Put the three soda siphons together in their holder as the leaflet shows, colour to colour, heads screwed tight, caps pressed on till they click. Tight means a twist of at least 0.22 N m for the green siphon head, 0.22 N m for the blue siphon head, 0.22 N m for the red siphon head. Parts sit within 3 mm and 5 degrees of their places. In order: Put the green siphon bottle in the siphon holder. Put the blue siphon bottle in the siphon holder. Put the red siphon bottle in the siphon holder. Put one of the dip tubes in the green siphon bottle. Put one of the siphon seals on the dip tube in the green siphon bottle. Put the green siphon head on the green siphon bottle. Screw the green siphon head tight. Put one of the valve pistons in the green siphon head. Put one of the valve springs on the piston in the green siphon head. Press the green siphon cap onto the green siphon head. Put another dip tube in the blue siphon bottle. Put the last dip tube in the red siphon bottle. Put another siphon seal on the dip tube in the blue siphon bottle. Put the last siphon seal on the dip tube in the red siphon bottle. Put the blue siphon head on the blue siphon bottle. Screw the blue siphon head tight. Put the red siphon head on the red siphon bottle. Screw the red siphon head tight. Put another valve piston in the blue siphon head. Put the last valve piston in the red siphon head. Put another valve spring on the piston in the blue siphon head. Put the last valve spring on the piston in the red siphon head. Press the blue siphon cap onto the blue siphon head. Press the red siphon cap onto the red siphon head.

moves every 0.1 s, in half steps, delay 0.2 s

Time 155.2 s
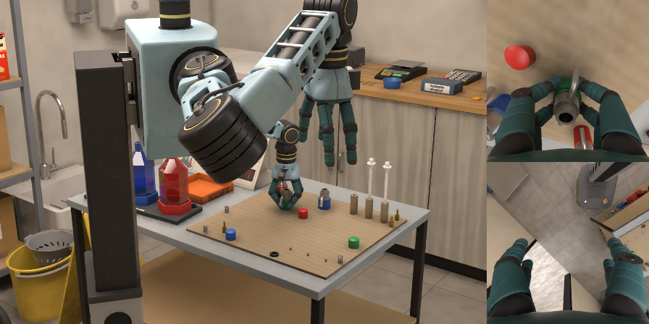C519 R533589522500600500475500597111t519434631i519566631m481566631r481434631e492569467 L528702732500600500402500522009t521510629i519485630m481487630r481512629e467614699

L456446507500466500500t497480489i500533480m500531481r500469481
L434444510500450500500t497477486i500537475m500534476r500465476
L416446514497434499500t497474484i500540471m500537472r500462472
L402448517497424499500t497473483i500541469m500539470r500461470
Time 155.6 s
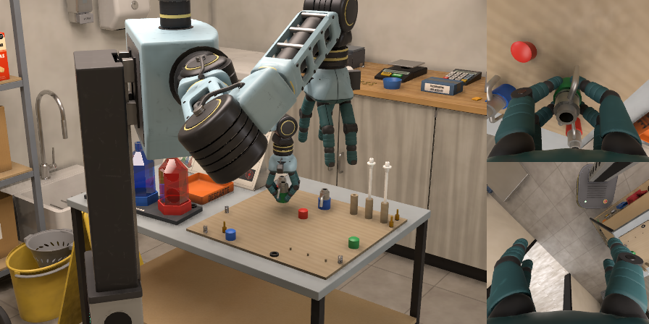C519 R533589522500600500475500597111t519434631i519566631m481566631r481434631e492569467 L524694733500600501400500510009t521510629i519485630m481488630r481512629e457611703

L396448517498418501500
L394448518498418501500
L396448517498416501500
L395448515498416501500
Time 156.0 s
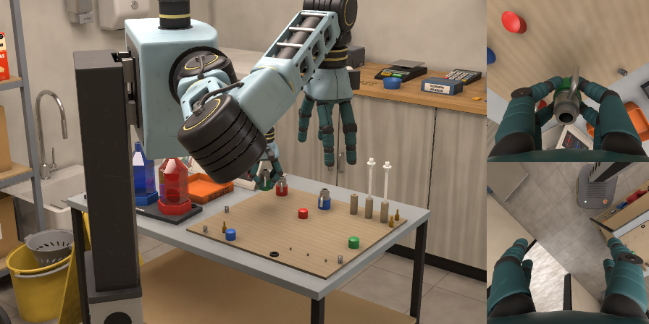C519 R533589522500600500475500597111t519434631i519566631m481566631r481434631e492569467 L508686736501600500405501467008t521510629i519485630m481488629r481512629e440603707

L395448515498416501500
L394448518499416503500
L392448519501416502500
L390448519501414502500
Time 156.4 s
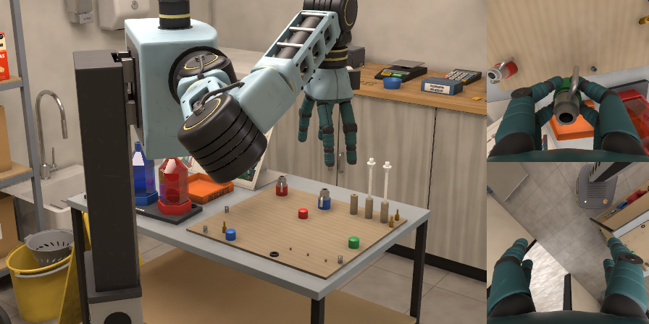C519 R533589522500600500475500597111t519434631i519566631m481566631r481434631e492569467 L492677739501600500431501428008t521510629i519485630m481488629r481512629e425597705

L388448520501414502500e438528433
L388450520499414503500e449532433
L390450519499416503500e462538433
L391452517499416503500e472538438
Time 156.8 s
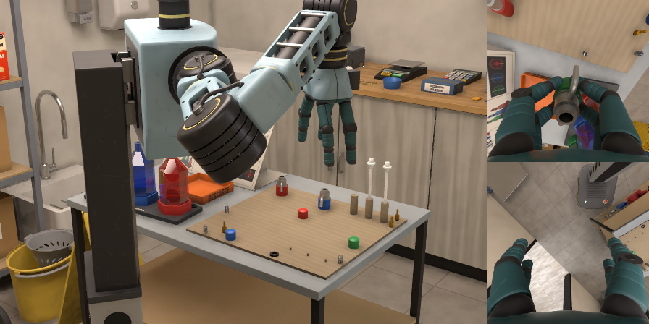C519 R533589522500600500475500597111t519434631i519566631m481566631r481434631e492569467 L477669742502600500467501406008t521510629i519485630m481488629r481512629e416598698

L391452517499414503500
L393456516499414503500
L391458517499414504500
L391460517499414503500
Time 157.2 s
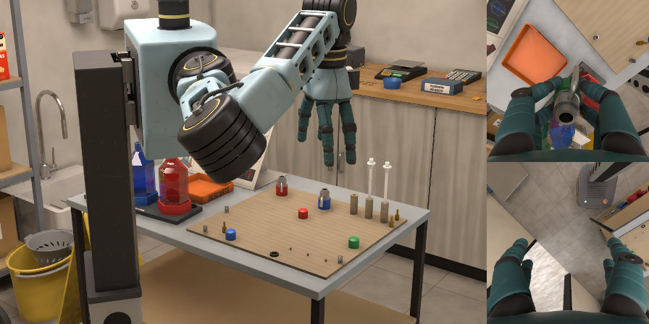C519 R533589522500600500475500597111t519434631i519566631m481566631r481434631e492569467 L457660746502600500520500402008t521510629i519485630m481488629r481512629e409605685

L391462517499414503500
L393466516499416503500
L393468516501416502500
L394472518501416502500
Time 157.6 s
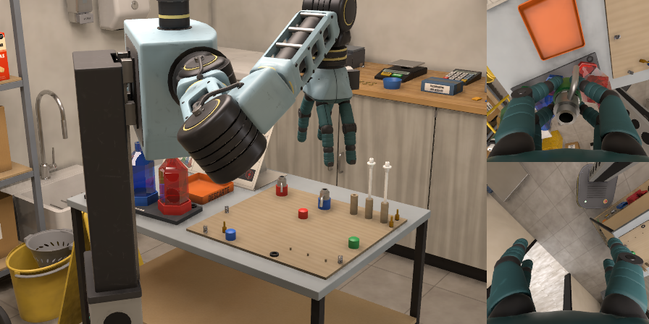C519 R533589522500600500475500597111t519434631i519566631m481566631r481434631e492569467 L439653749501600500564499423008t521510629i519485630m481488629r481512629e406606680

L393478516501414502500e494494494
L393482516498414501500e494490500
L393486516499414503500
L394490518499416503500
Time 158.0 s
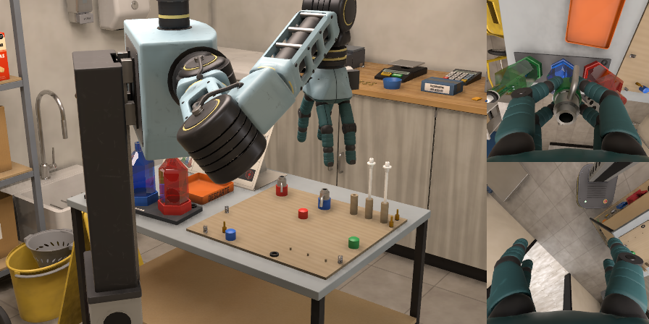C519 R533589522500600500475500597111t519434631i519566631m481566631r481434631e492569467 L422649753501600500592499461008t521510629i519485630m481488629r481512629e405605679

L396492517501418502500
L403496515501424502500
L415498513501432502500
L437500507501448502500
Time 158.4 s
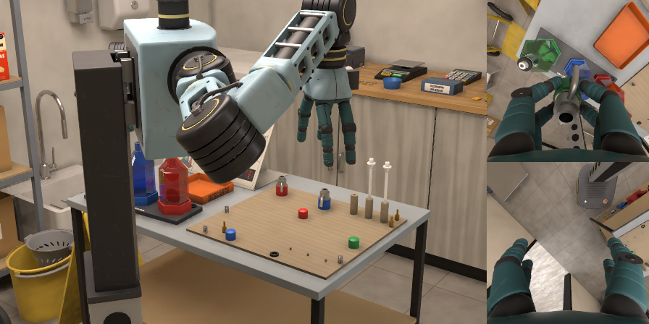C519 R533589522500600500475500597111t519434631i519566631m481566631r481434631e492569467 L407647756501600500600499502008t521510629i519485630m481488629r481512629e405604681

L457500504501464502500
L475502502501480502500
L487500500501488502500
L494500500
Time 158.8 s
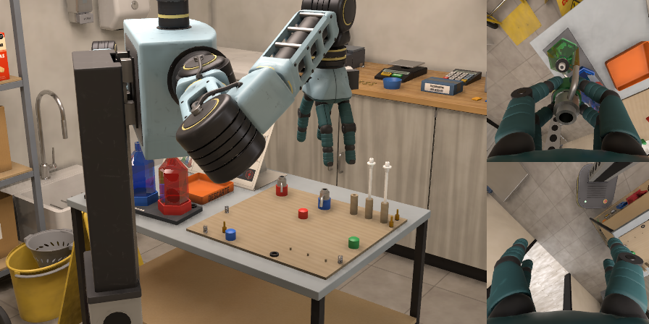C519 R533589522500600500475500597111t519434631i519566631m481566631r481434631e492569467 L395647758501600500593499536008t521510629i519485630m481488629r481512629e406602683

hold
hold
hold
hold
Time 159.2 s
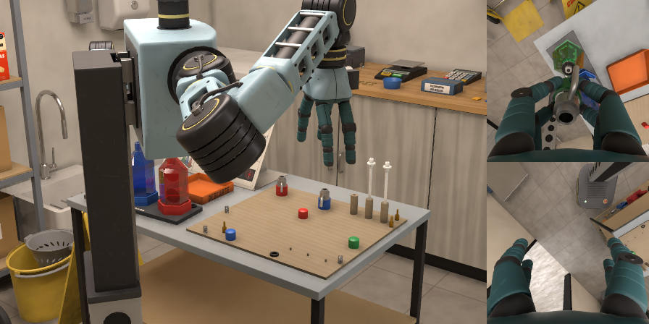C519 R533589522500600500475500597111t519434631i519566631m481566631r481434631e492569467 L393647758500600500592500539008t521510629i519485630m481488629r481512629e406602683

hold
hold
L503498497
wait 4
L499500509498500501500
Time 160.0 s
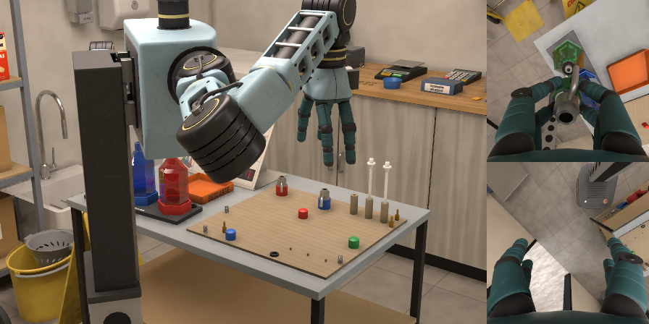C519 R533589522500600500475500597111t519434631i519566631m481566631r481434631e492569467 L394647758500600500592500539008t521510629i519485630m481488629r481512629e406602683

L494502519499500503500
L490504531498500505500
L489504536
L491506529
L495508517499500503500
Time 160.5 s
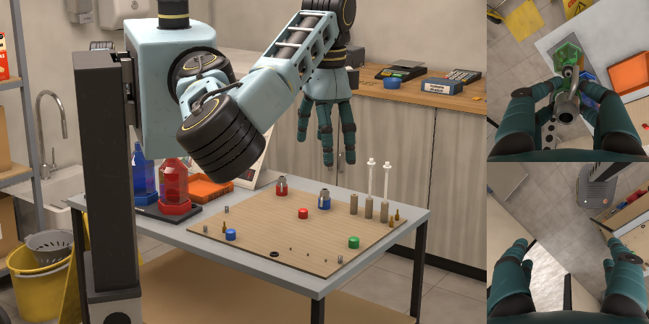C519 R533589522500600500475500597111t519434631i519566631m481566631r481434631e492569467 L392647761499600499592502539008t521510629i519485630m481488629r481512629e408600688

L498510507
L500512500501500502500
L501512497
L499512498
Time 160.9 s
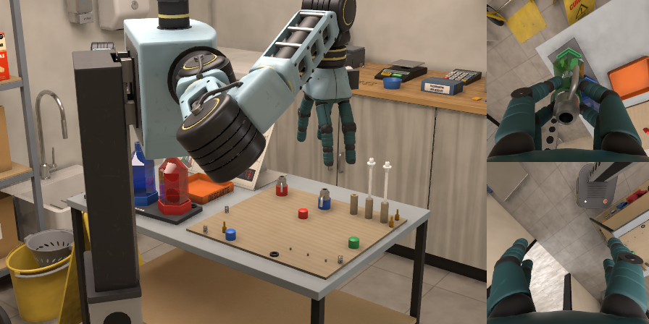C519 R533589522500600500475500597111t519434631i519566631m481566631r481434631e492569467 L391649764498600498592503539008t521510629i519485630m481488629r481512629e409598691

L499512498
L499512498
L501512497
L502510499
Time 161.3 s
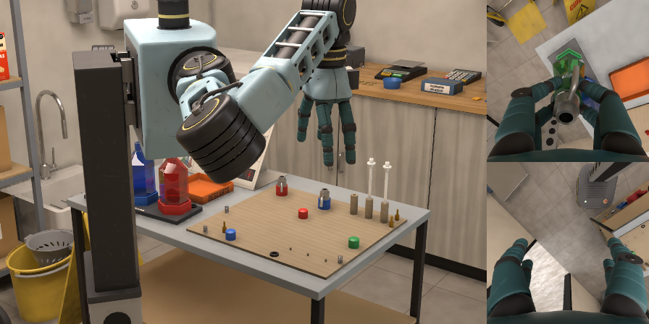C519 R533589522500600500475500597111t519434631i519566631m481566631r481434631e492569467 L391652764497600499592503539008t521510629i519485630m481488629r481512629e409599691

L502508499
hold
L501502497
L501502497
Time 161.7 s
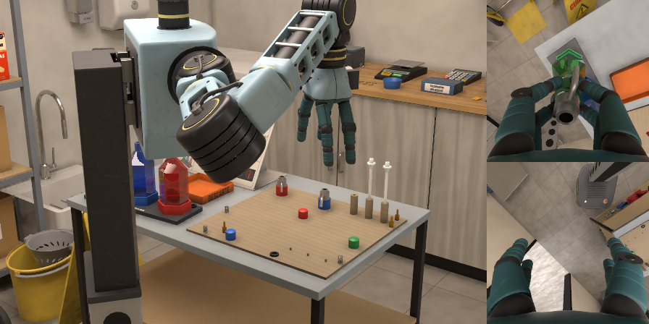C519 R533589522500600500475500597111t519434631i519566631m481566631r481434631e492569467 L391653764497600499592503539008t521510629i519485630m481488629r481512629e410600691

hold
L502502499
hold
L501502502
L500504500
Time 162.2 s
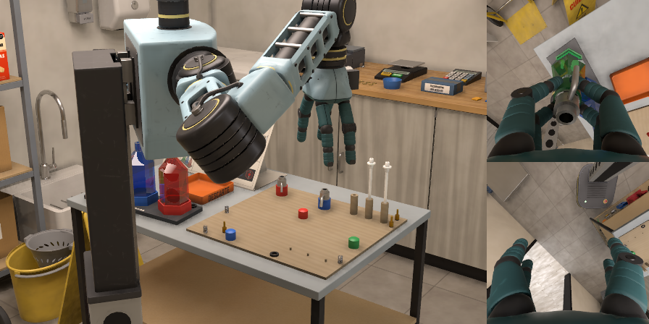C519 R533589522500600500475500597111t519434631i519566631m481566631r481434631e492569468 L391654764497600499592503539008t521510629i519485630m481488629r481512629e410600690

hold
L499506498
L499508498
L499510498
L500512500
hold
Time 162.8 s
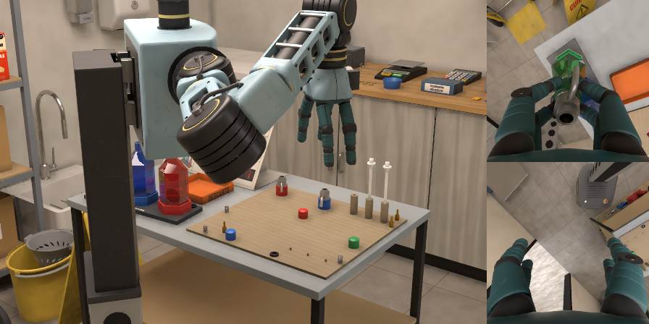C519 R533589521500600500475500597111t519434631i519566631m481566631r481434631e492569467 L391654764497600499592503539008t521509629i519486630m481488629r481512629e410600691

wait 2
L498508501
L500502500
L499492498
L501482496
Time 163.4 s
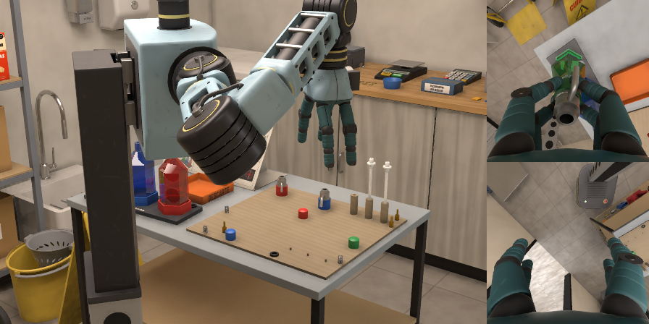C519 R533589521500600500475500597111t519434631i519566631m481566631r481434631e492569467 L392654764497600499592503539007t521509629i519486630m481488629r481512629e410600691

L505472490
L508466480
L514470472
L514476468e483508470
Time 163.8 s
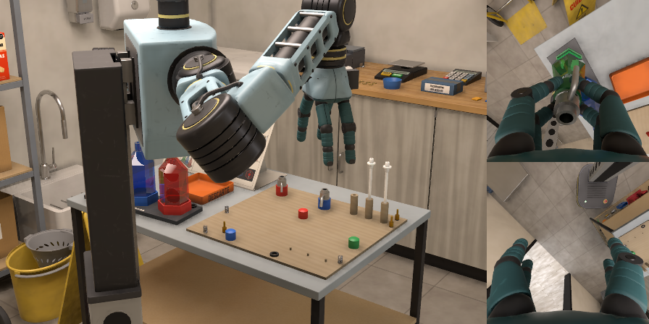C519 R533588522500600500475500597111t519434631i519566631m481566631r481434631e492569468 L392651764497600499592503539008t521509629i519486630m481488629r481512629e408600689

L512486473
L508492480
L504496488
hold
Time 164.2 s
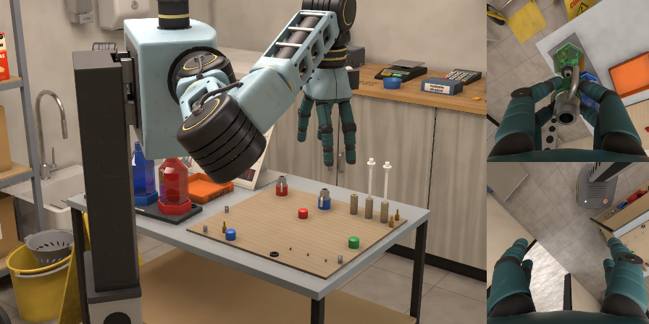C519 R533589522500600500475500597111t519434631i519566631m481566631r481434631e492569467 L394648759497600499592503539008t521509629i519486630m481488629r481512629e406602684

L503498497
hold
hold
hold
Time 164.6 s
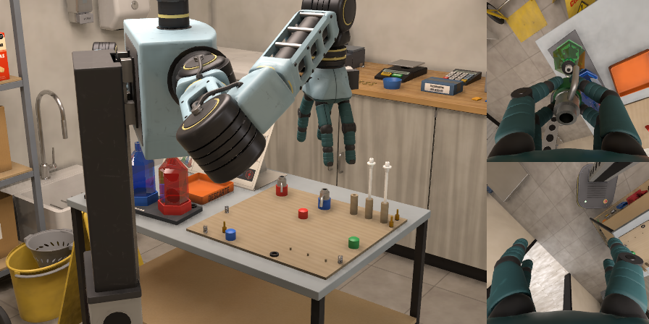C519 R533589522500600500475500597111t519434631i519566631m481566631r481434631e492569467 L394648758497600499592503539008t521509629i519486630m481488629r481512629e406602684

hold
hold
hold
hold
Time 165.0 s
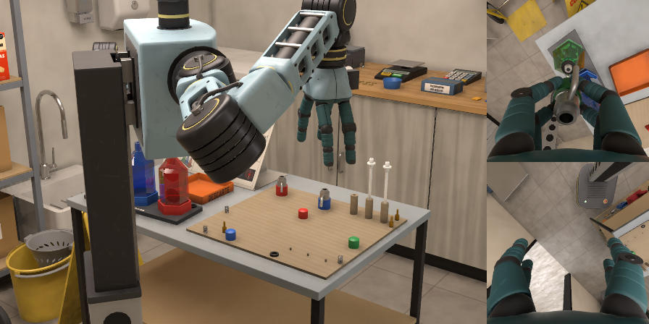C519 R533589522500600500475500597111t519434631i519566631m481566631r481434631e492569467 L394648758497600499592503539008t521509629i519486630m481488629r481512629e406602684

hold
hold
hold
L496500508
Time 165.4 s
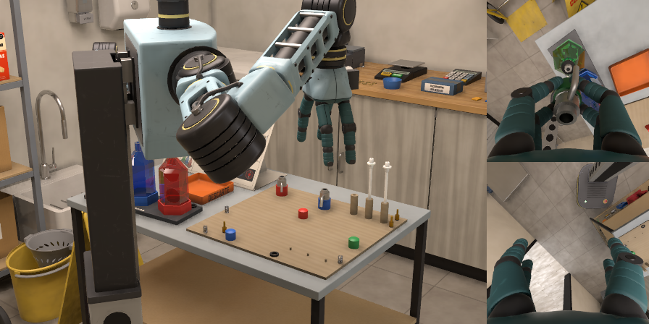C519 R533589522500600500475500597111t519434631i519566631m481566631r481434631e492569467 L394648758497600499592503539008t521509629i519486630m481488629r481512629e406602684

L491500518
L485502531499500498500
L483504538
L487506530
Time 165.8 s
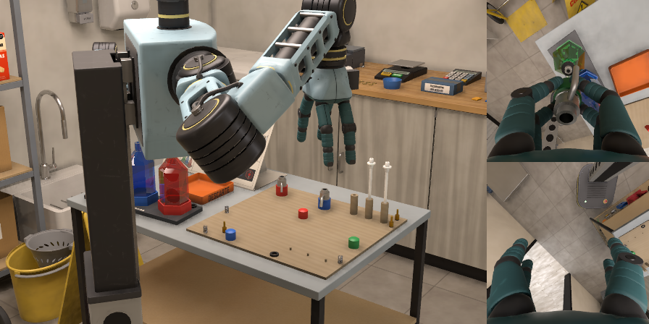C519 R533589522500600500475500597111t519434631i519566631m481566631r481434631e492569467 L393648760497600499592503539008t521509629i519486630m481488629r481512629e407601686

L493508517
L498510507
L500512500
L500512500
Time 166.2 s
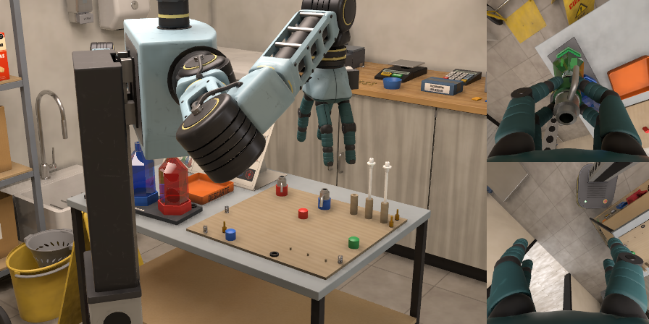C519 R533589522500600500475500597111t519434631i519566631m481566631r481434631e492569467 L391649764498600498592502539008t521509629i519486630m481488629r481512629e409598691

L500512500
L500512500
L501512497
L501510497
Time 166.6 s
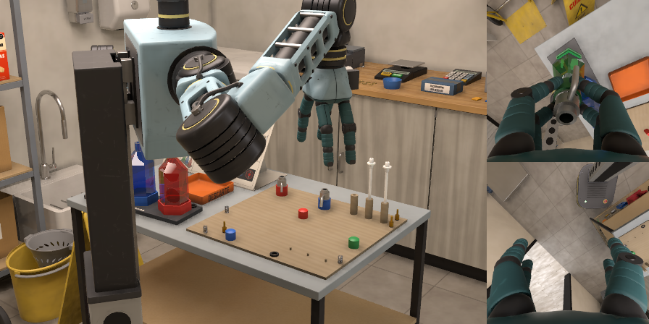C519 R533589522500600500475500597111t519434631i519566631m481566631r481434631e492569467 L391652765498600498592502539008t521509629i519486630m481488629r481512629e409599691

L501508497
L502504499
L502502499
L502502499
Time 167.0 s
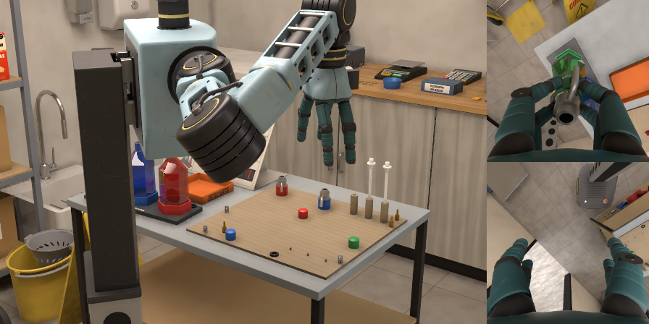C519 R533589522500600500475500597111t519434631i519566631m481566631r481434631e492569467 L391653765498600498592502539008t521509629i519486630m481488629r481512629e410599691

L500502500
hold
L499500498
hold
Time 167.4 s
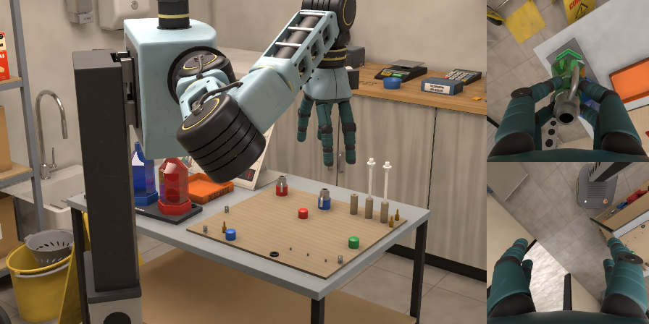C519 R533589522500600500475500597111t519434631i519566631m481566631r481434631e492569467 L391654765498600498592502539008t521509629i519486630m481488629r481512629e410599691

L501500496
L501502497
L502504499
L502504499
L502504499
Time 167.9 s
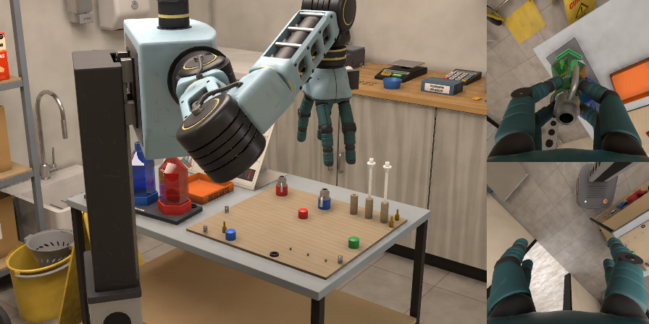C519 R533589522500600500475500597111t519434631i519566631m481566631r481434631e492569467 L391655765498600498592502539008t521509629i519486630m481488629r481512629e410599691

hold
hold
hold
L499502498500516500500
L499502498500536500500
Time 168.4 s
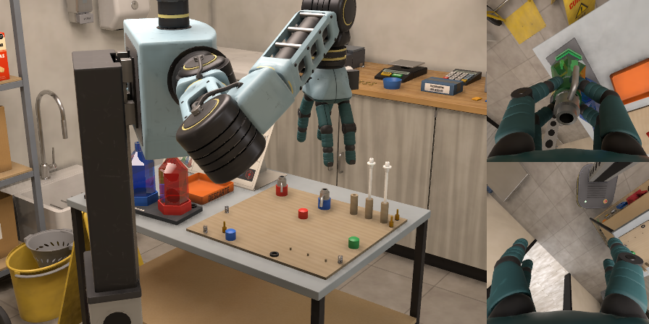C519 R533589522500600500475500597111t519434631i519566631m481566631r481434631e492569467 L391655765498600498592502539008t521509629i519486630m481488629r481512629e410600691

L499502498500572500500
L501502497500604500500
L501502497500628500500
L499502498499638498500
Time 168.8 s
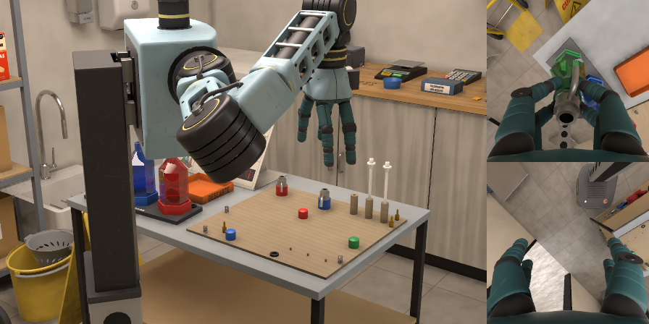C519 R533589522500600500475500597111t519434631i519566631m481566631r481434631e492569467 L391655765497600499600503507008t521509629i519486630m481488629r481512629e409599690

L500502500499640498500e494496494
L500502500499642498500
L502502499500642500500e498504494
L502502499500640500500
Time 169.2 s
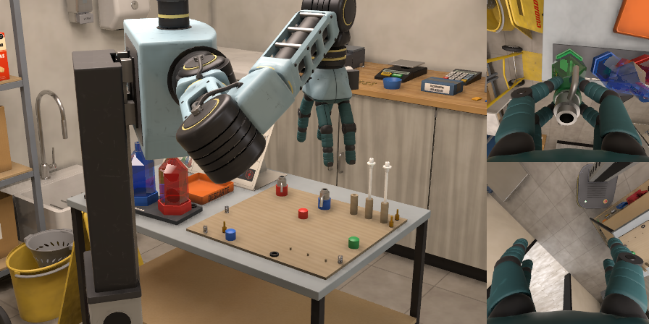C519 R533589522500600500475500597111t519434631i519566631m481566631r481434631e492569467 L391655765498600501575502434008t521509629i519486630m481488629r481512629e407598689

L502502499500640500500e501506497
L501502497499640498500
L501502497499640498500
L501502497500640500500e501500502
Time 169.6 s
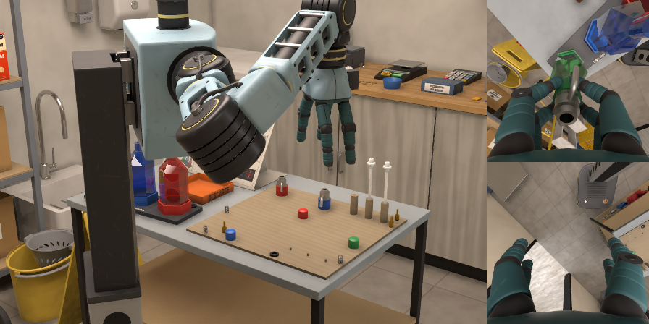C519 R532589522500600500475500597111t519434631i519566631m481566631r481434631e492569467 L391655765499600502504502400008t521509629i519486630m481488629r481512629e407598689

L500502500500640500500
L502502499500642500500e506502506
L502502499500642500500
L501502497500640500500
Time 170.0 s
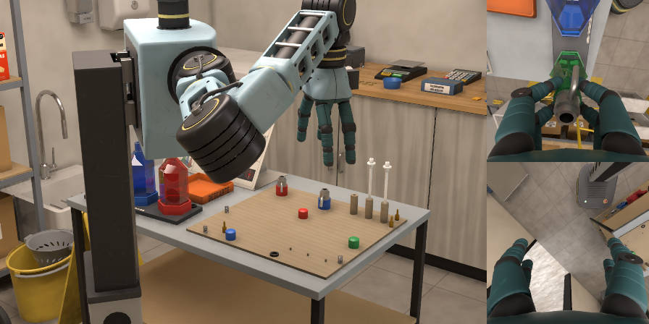C519 R533589522500600500475500597111t519434631i519566631m481566631r481434631e492569467 L391655765501600502431503428008t521509629i519486630m481488629r481512629e407597689

L501502497500640500500e505500509
L501502497498640501500
L502502499498640501500
L502502499500640500500e505498509
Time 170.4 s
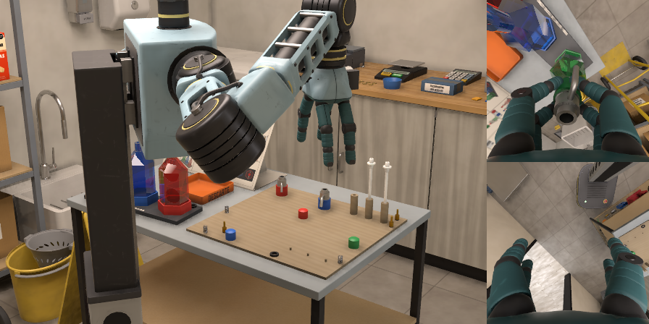C519 R533589522500600500475500597111t519434631i519566631m481566631r481434631e492569467 L391656765503600501400503499008t521509629i519486630m481488629r481512629e407597690

L501502497500640500500
L501502497500636500500
L501502497500612500500
L499502498500582500500
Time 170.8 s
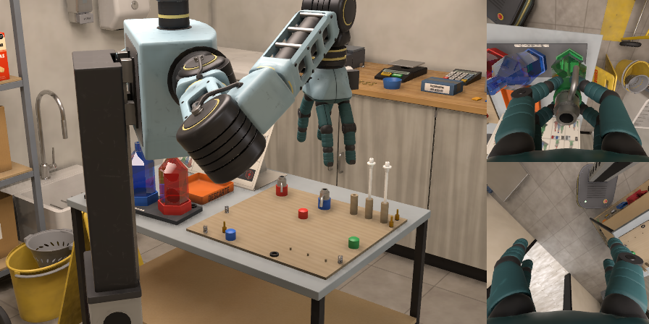C519 R533589522500600500475500597111t519434631i519566631m481566631r481434631e492569467 L391656765502600499430503571008t521509629i519486630m481488629r481512629e408596691

L499502498500546500500
hold
hold
hold
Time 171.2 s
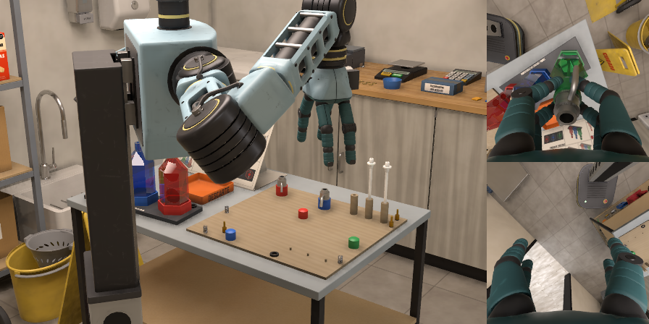C519 R533589522500600500475500597111t519434631i519566631m481566631r481434631e492569467 L391656765502600498460503592008t521509629i519486630m481488629r481512629e407594692

hold
Lt498477486i500538474m500535475r500464474
Lt499492495i500521489m500518490r500481490
Lt499509501i500498499m500495500r500505500
Lt498516502i500489501m500486501r500514501
Lt498517503i500487502m500484502r500514502
Lt498515502i500487502m500484502r500514502
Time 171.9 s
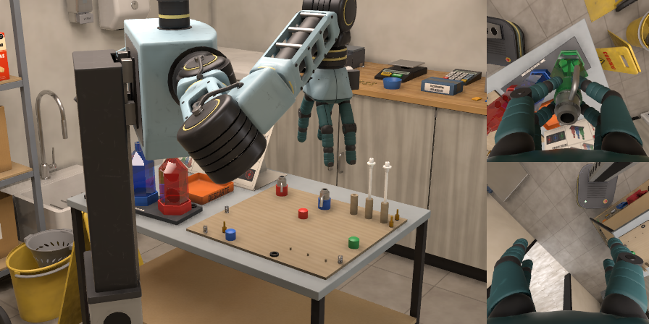C519 R533589522500600500475500597111t519434631i519566631m481566631r481434631e492569467 L391656765502600498460502592018t521517629i519483630m481485629r481516629e407595692

Lt498505501i500494501m500494501r500506501
Lt499499500i500499500m500499500r500501500
L502482499501500502500i500502500m500502500r500498500
L502450499503500503500m500502500
